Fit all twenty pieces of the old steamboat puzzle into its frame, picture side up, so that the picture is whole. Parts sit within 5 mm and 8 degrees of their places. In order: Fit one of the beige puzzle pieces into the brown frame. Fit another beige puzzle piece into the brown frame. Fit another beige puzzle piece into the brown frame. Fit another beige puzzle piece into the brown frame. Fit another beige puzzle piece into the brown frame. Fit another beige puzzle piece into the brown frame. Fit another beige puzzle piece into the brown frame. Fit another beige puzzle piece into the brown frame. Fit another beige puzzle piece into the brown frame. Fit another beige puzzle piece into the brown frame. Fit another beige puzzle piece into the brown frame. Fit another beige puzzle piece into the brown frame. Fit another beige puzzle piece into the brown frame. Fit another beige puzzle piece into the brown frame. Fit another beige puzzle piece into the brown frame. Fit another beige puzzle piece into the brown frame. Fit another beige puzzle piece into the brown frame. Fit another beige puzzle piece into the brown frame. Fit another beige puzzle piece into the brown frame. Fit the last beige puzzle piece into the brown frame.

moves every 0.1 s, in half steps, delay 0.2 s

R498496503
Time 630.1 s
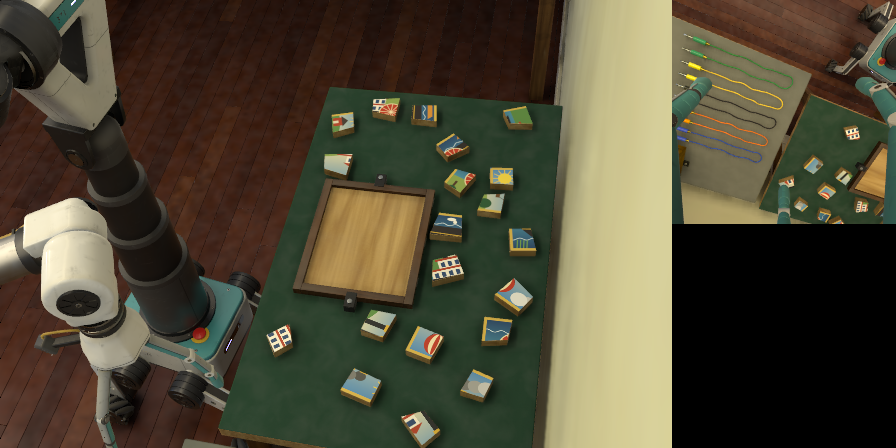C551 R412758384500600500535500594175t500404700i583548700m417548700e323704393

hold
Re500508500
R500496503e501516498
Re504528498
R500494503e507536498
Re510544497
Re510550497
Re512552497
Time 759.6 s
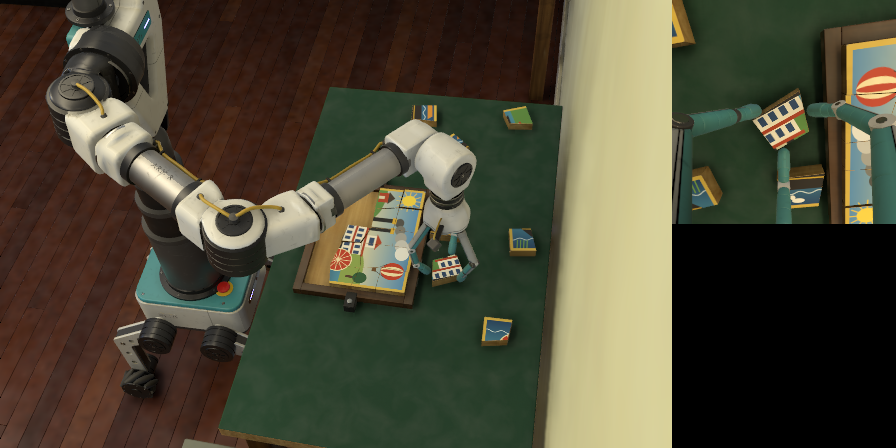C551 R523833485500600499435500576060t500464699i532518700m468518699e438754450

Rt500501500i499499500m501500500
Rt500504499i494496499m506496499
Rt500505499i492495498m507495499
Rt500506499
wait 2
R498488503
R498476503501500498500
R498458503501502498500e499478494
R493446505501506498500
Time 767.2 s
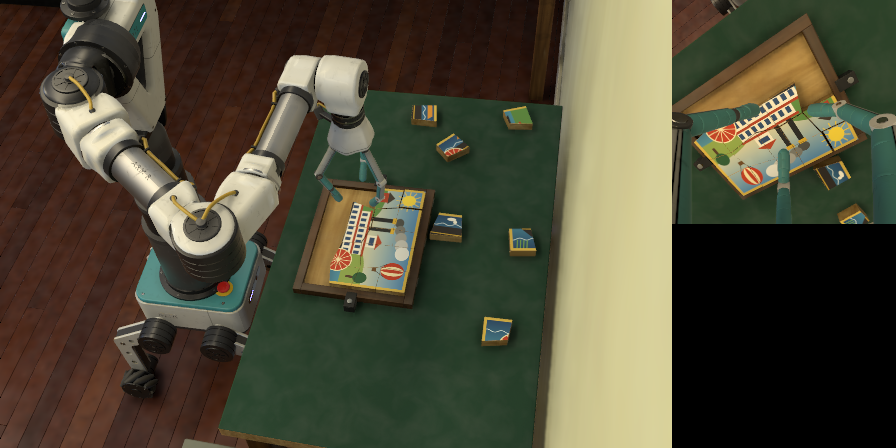C551 R482812517500600500596500528063t500462700i532519699m467519699e429745442

Re488474503
Re489472504
R499498502500500500500e489472504
Re489472504
R499498502e489472504
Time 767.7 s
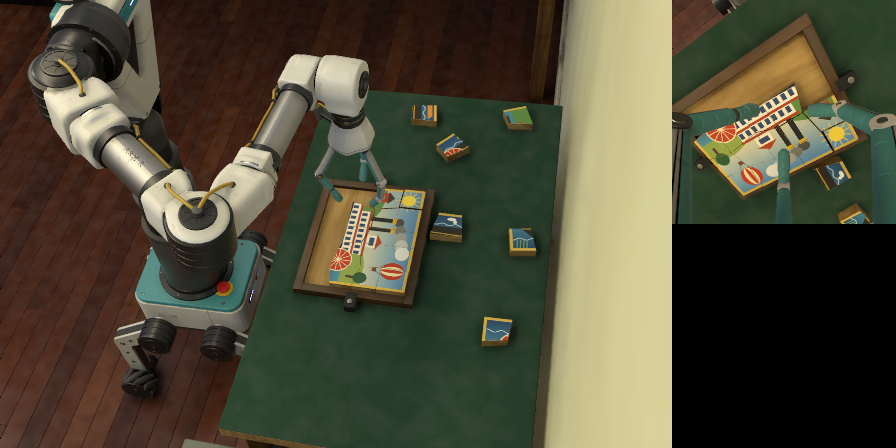C551 R482812517500600500596500528063t500462700i532519699m467519699e428740443

Re489470504
Re491468505
Re491466505
Re492470504
R499498502e493476502
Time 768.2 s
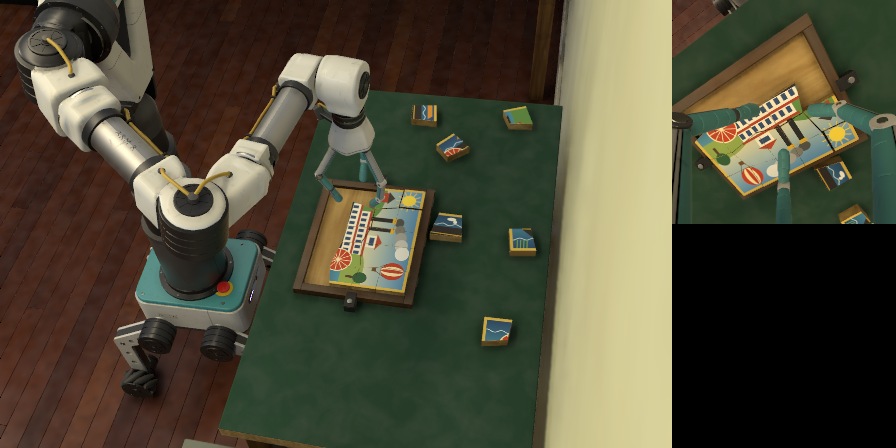C551 R482812517500600500596500528063t500462700i532519699m467519699e426734445

R498496503e494482501
Re494486501
hold
hold
hold
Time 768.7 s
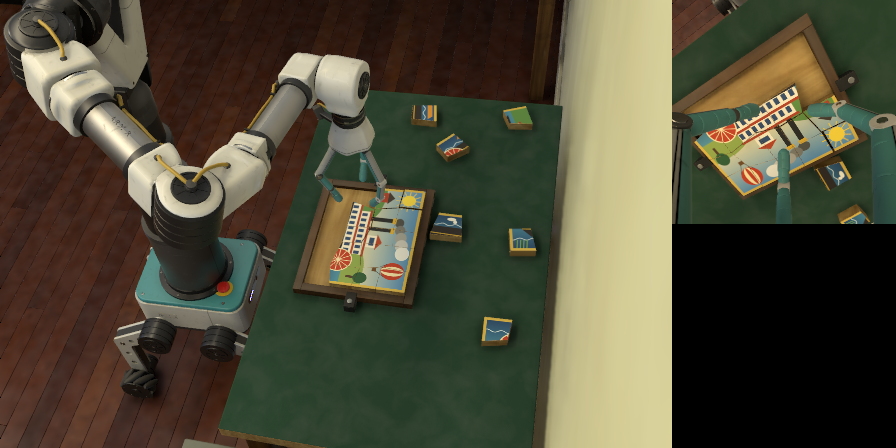C551 R482812517500600500596500528063t500462700i532519699m467519699e425729446

hold
hold
B503504504
B508515514
B515531526
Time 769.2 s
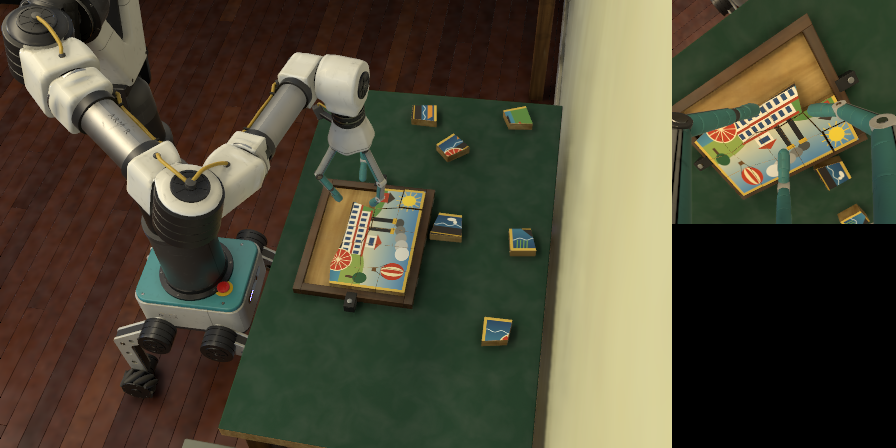C551 R482812517500600500596500528063t500462700i532519699m467519699e425728446

B521544536
B525551541
B525552543
B523546539
B519535532
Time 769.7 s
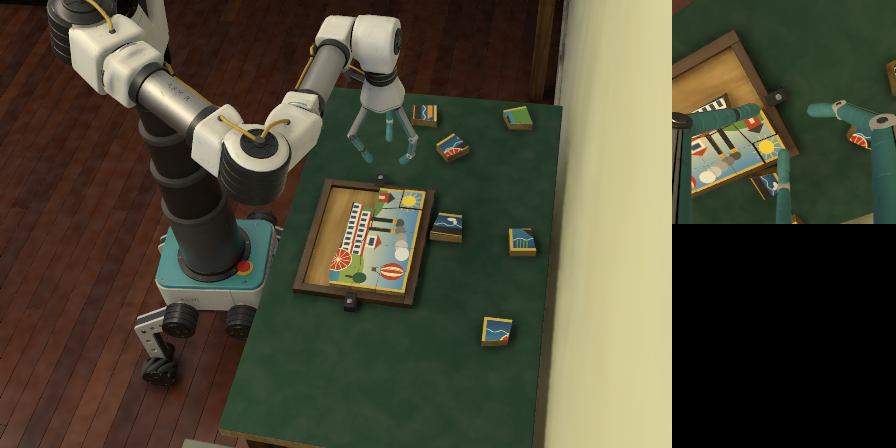C551 R499812548500600500592500538063t500462700i532519699m467519699e449728468

B512521520
hold
hold
hold
hold
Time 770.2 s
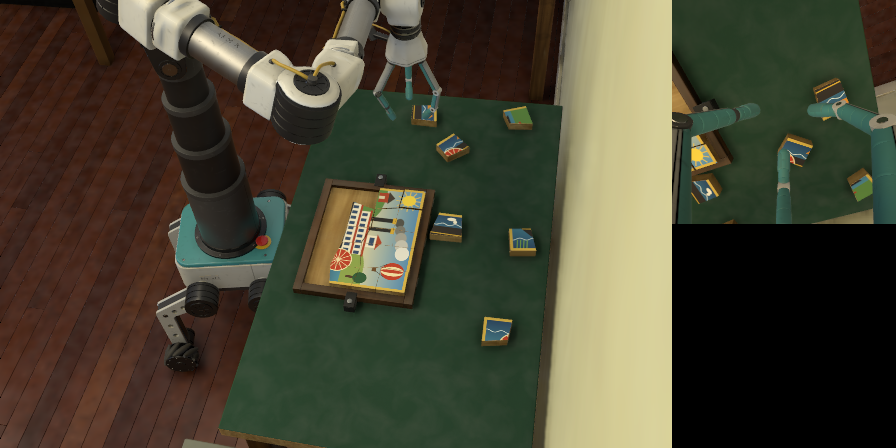C551 R509812572500600499589501546063t500462700i533519699m467519699e467728489

hold
hold
hold
hold
hold
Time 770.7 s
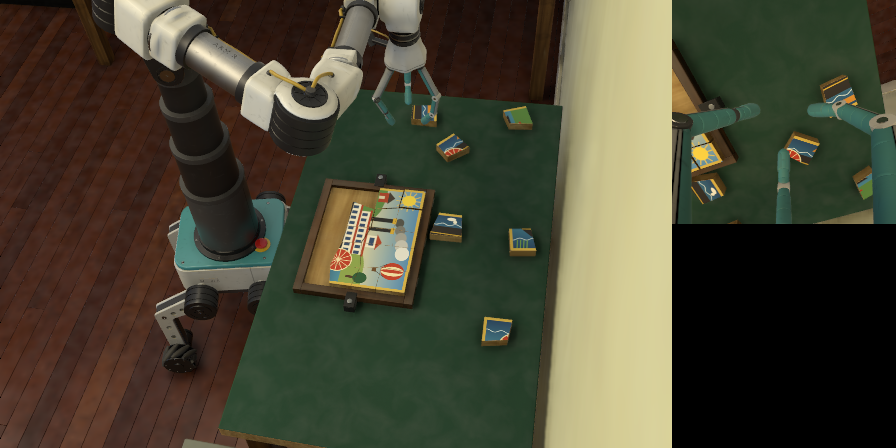C551 R509812569500600500589500546063t500462700i533519699m467519699e466728488

hold
R515502504500498500500t500499500i501501500m499501500 B500500500
R533506510i502501500
R564514520500494500500t500499500
R590522525500492500500i501500500
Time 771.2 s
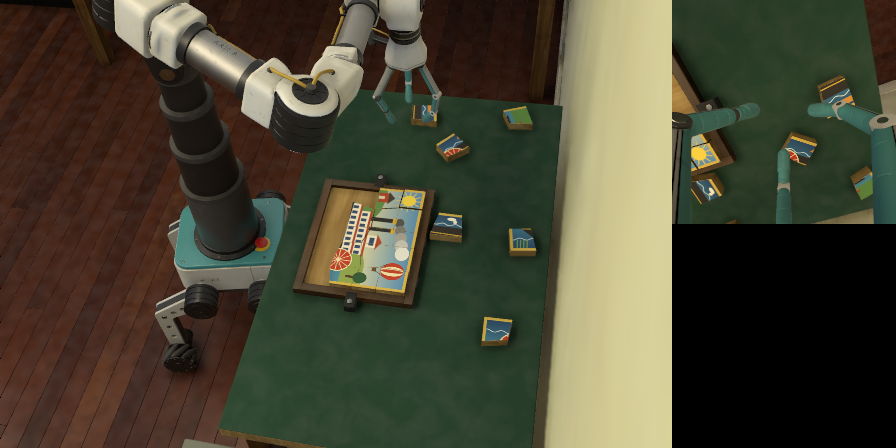C551 R510812570500600500589500546064t500461700i533519699m467519699e467728489

R616528530500490500500
R631532534498488499500
R640534536500486497500e549508602
R644534537500486497500e550506618
R645534536500486497500e546506633
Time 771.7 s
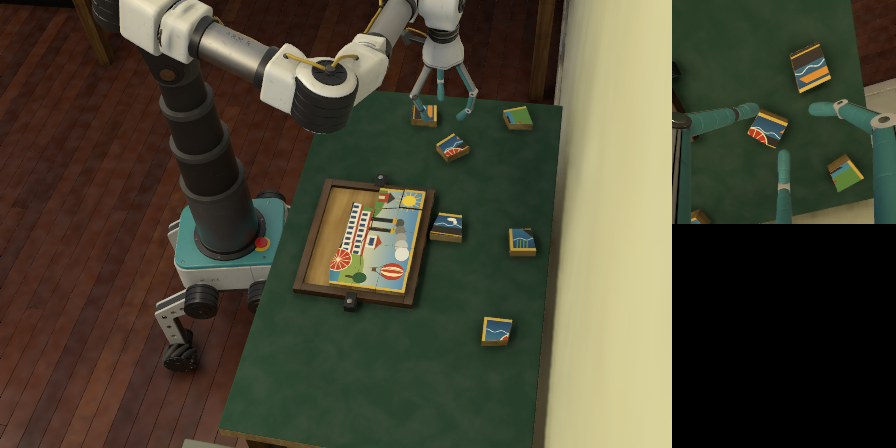C551 R530817575499600500586501551065t500461699i534520699m466520699e474730501

R644532534500488497500e542508653
R630530532500488497500
R613524528500490497500
R587518523
R559512516498494496500
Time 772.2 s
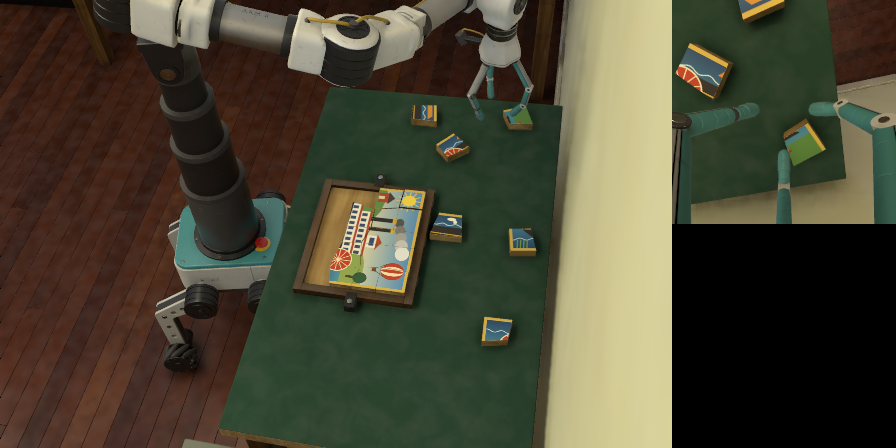C551 R558825582498600500581501559065t500461699i534520699m466520699e483732529

R531506509
hold
R503498500500500497500
hold
hold
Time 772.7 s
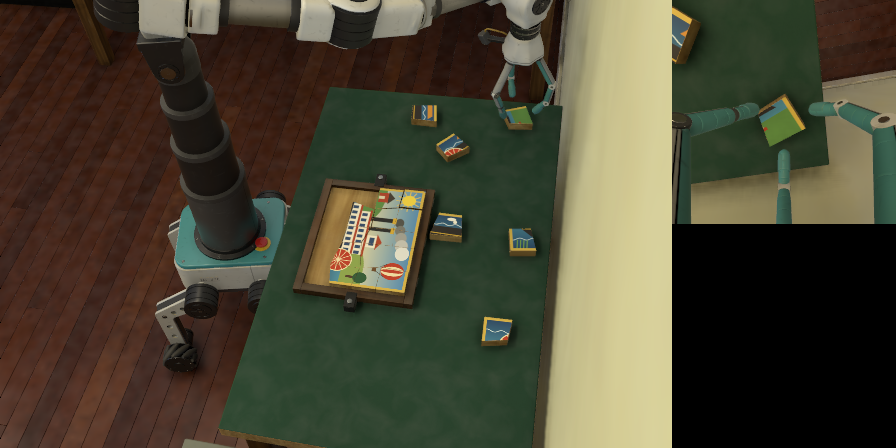C551 R569827585500600500579500561065t500461699i534520699m466520699e484732553

hold
R493508502
R494520501498502499500
R494528501
R494526501t500503500i498499500m502499500e488510577
R494518501500502500500t500508500i493496500m507496500e484504572
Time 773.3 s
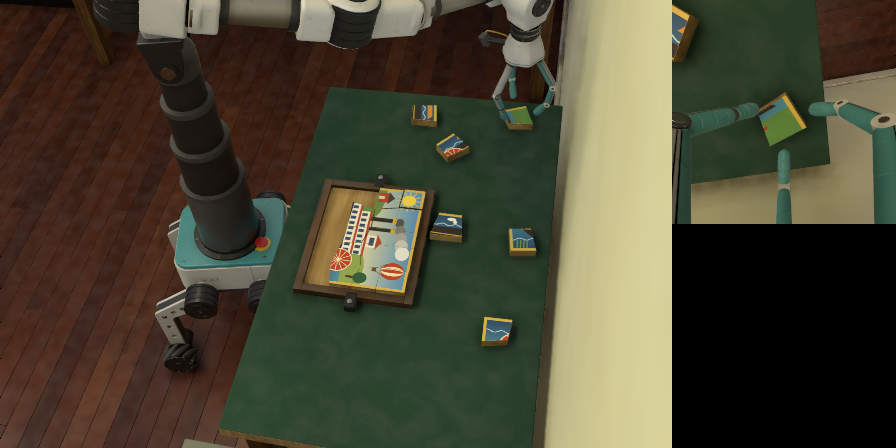C551 R569829584500600500579500561065t500461699i534520699m466520699e484733555

Rt500512500i490494500m510494500e488500557
Rt500512500i490494500m510494500
Rt500499500i490494500m499500500
Rt500504498i498499499m505494498
Rt500506498i498499498m508492497
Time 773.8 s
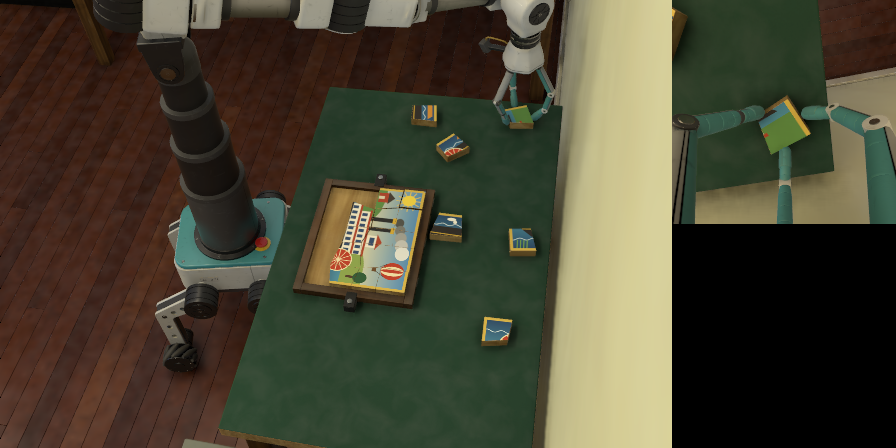C551 R569832584500600500580500560050t500468700i524514699m471519700e482734566

hold
Rm507493498
hold
R492494501
R494486501e503498467
R492474501e515492436
R491458498e520488406
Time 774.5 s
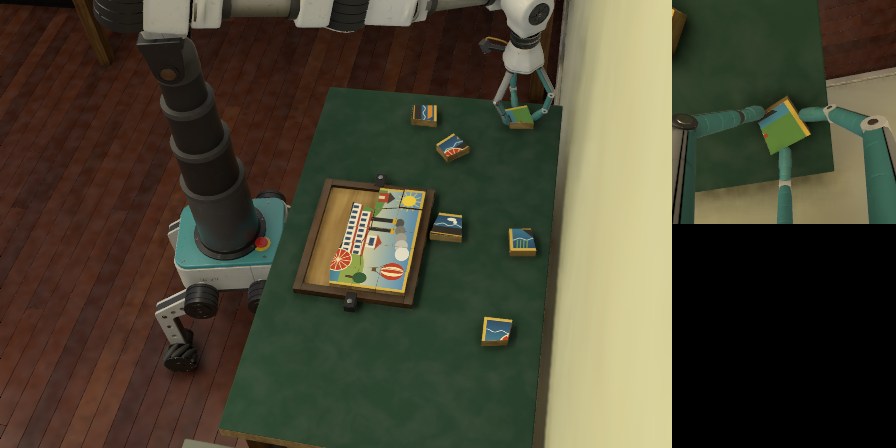C551 R569833584500600500580500560049t500468699i523513698m471518699e482734567

R488446496i498500500m506492498e517484401
R477446490500502500500
R464454484500504500500
R438466469500508500500
R413476455500510500500
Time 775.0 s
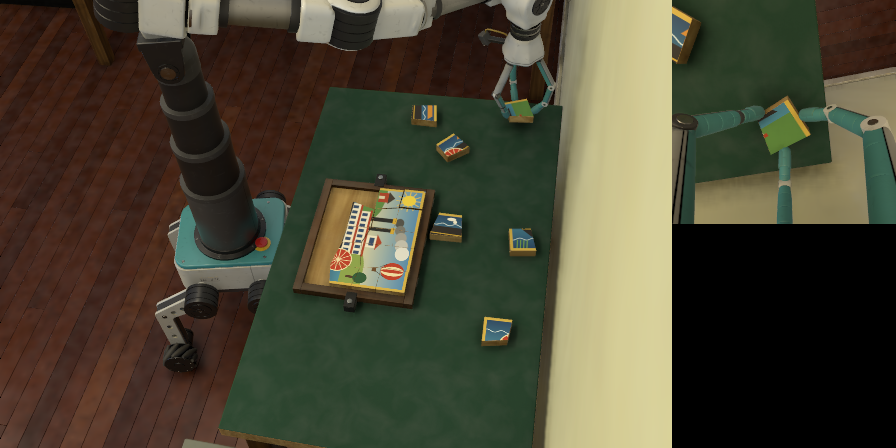C551 R569826584500600500580500560049t500468699i523513699m471518699e484732550

R390484439502514501500e467498326
R374490431502514501500e454498329
R365494426502516501500
R362496427502516501500
R363498425500516503500
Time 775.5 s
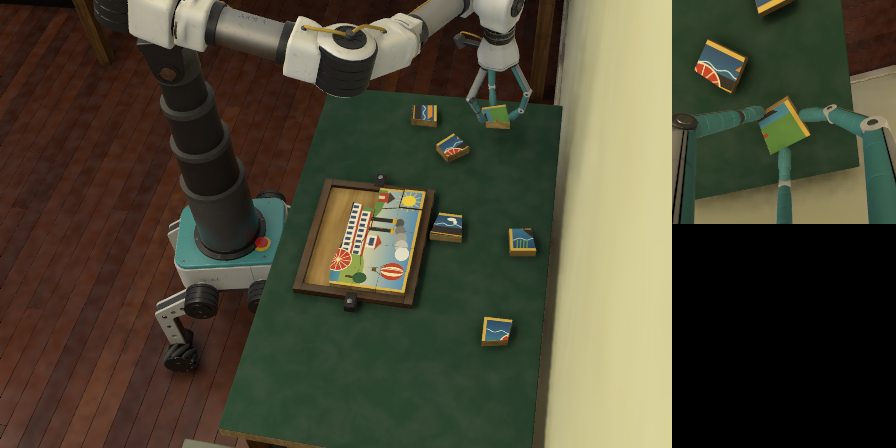C551 R553821574501600499584500554049t500468699i523513699m471518699e481731518

R363498425500518503500
R363498425500518503500e419494383
R364496423499518502500e414492389
R364498423499516502500e408490394
R364498423499516502500i499500500m507492498e403490400
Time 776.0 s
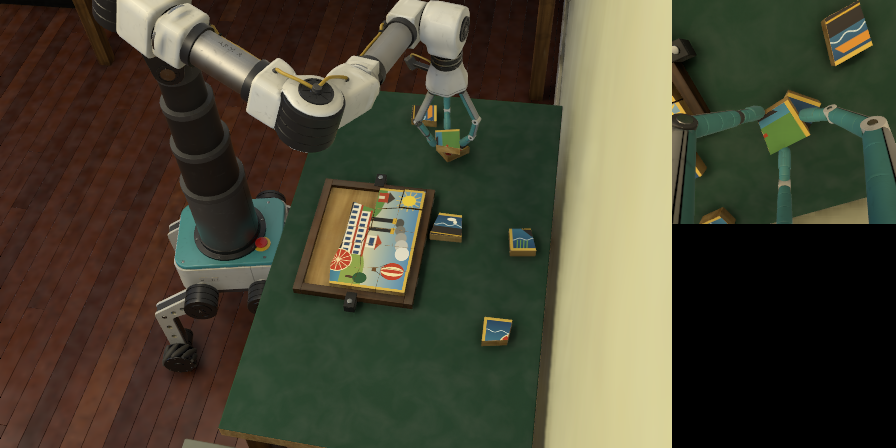C551 R526821558501600500590499543049t500468699i523513699m471518699e466731490

R364498423502516501500e395484404
R366500425502518501500e393482413
R378504432502516501500
R392510440499514502500
R419512454499510502500
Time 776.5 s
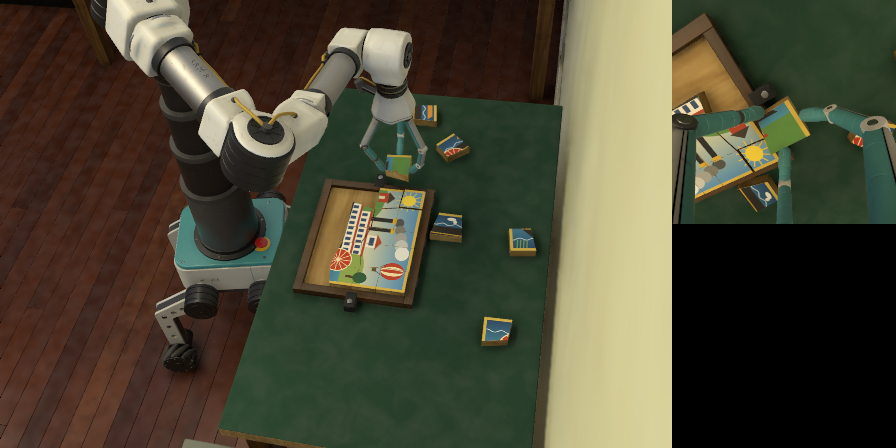C551 R500821542501600500595499533049t500468699i523514699m471518699e447729470

R442514470499508502500
R467510484
hold
hold
hold
